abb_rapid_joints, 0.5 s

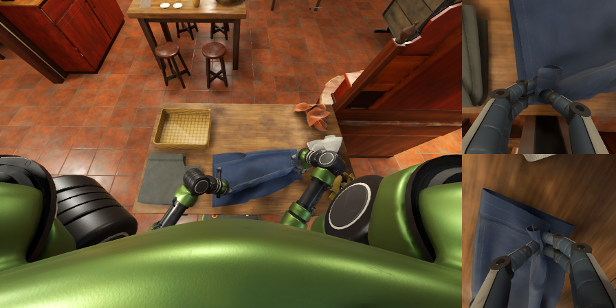R joints 36 -18 127 37 -89 120, 359 -335 852, 3 1 -100, -86 -50 -3, 0, tips 0 -5 145, 12 11 146, -12 11 146. L joints -36 -32 138 31 -81 122, 231 48 862, 7 0 -100, -8 -100 -1, 0, tips 0 7 144, 12 -7 146, -12 -5 146. Torso joints 625. Base. Head 0 66. Camera 91 0 1608, 41 0 -91, 0 -100 0
T_ROB_R: MoveAbsJ [35.5,-17.5,126.5,37.1,-88.8,119.9], vmax, fine, tool0;
T_ROB_R: g_MoveTo 0.0;
T_ROB_R: Set_thumb [0.0,-5.4,145.2];
T_ROB_R: Set_index [11.5,11.0,146.1];
T_ROB_R: Set_middle [-11.5,11.2,146.1];
T_ROB_L: MoveAbsJ [-36.2,-31.7,137.6,31.4,-81.2,122.4], vmax, fine, tool0;
T_ROB_L: g_MoveTo 0.0;
T_ROB_L: Set_thumb [0.0,7.2,144.3];
T_ROB_L: Set_index [11.5,-7.3,146.2];
T_ROB_L: Set_middle [-11.5,-5.2,145.6];
Set_torso [625.2];
Set_base [0.0,0.0,0.0];
Set_head [0.0,65.8];

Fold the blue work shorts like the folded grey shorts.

T_ROB_R: MoveAbsJ [35.6,-17.2,128.9,40.3,-86.0,119.1], vmax, fine, tool0;
T_ROB_R: Set_thumb [0.0,26.3,122.5];
T_ROB_R: Set_index [11.5,-14.6,133.0];
T_ROB_R: Set_middle [-11.5,-14.0,133.0];
T_ROB_L: MoveAbsJ [-40.8,-34.6,143.3,21.5,-71.8,121.8], vmax, fine, tool0;
T_ROB_L: Set_thumb [0.0,-24.1,123.4];
T_ROB_L: Set_index [11.5,18.6,131.5];
T_ROB_L: Set_middle [-11.5,17.5,132.5];
Set_head [0.1,65.8];
